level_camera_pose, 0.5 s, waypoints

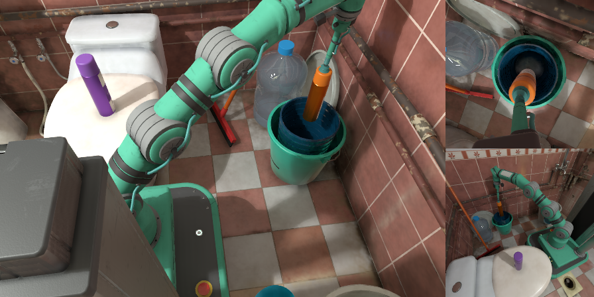R 309 677 793, 0 99 13, 64 10 -77, 0. Camera 1220, -1 81 59, 100 1 0
R577669448500599513564510423000

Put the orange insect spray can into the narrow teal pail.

R577702448500599513564510423000
